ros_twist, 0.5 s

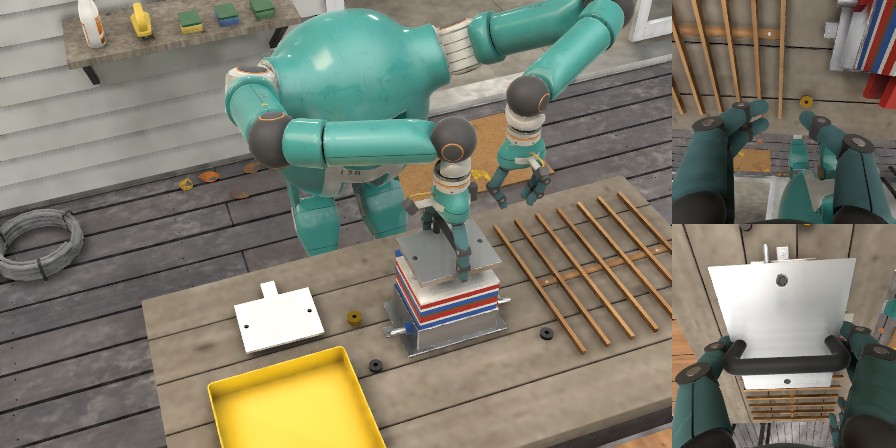R 559 -1 187, 1 0 -100, -100 0 -1, 113, tips 0 -64 147, 12 66 148, -12 66 147. L 452 191 156, 0 2 -100, -1 -100 -2, 34, tips 0 26 145, 12 -25 146, -12 -25 147. Base. Camera 1437 -438 1146, -71 19 -68, 31 95 -5

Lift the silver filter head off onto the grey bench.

right_twist: {linear: {x: -0.012, y: -0.063, z: 0.042}, angular: {x: 0.00, y: 0.00, z: 0.00}}
right_gripper: {position: 0.098}
right_thumb: {thumb_x: 0.000, thumb_y: 0.000, thumb_z: 0.000}
right_index: {index_x: 0.000, index_y: 0.000, index_z: 0.000}
right_middle: {middle_x: 0.000, middle_y: 0.000, middle_z: 0.000}
left_twist: {linear: {x: 0.005, y: -0.060, z: 0.010}, angular: {x: 0.00, y: 0.00, z: 0.00}}
left_gripper: {position: 0.034}
left_thumb: {thumb_x: 0.000, thumb_y: 0.000, thumb_z: 0.000}
left_index: {index_x: 0.000, index_y: 0.000, index_z: 0.000}
left_middle: {middle_x: 0.000, middle_y: 0.000, middle_z: 0.000}
cmd_vel: {linear: {x: 0.000, y: 0.000}, angular: {z: 0.000}}
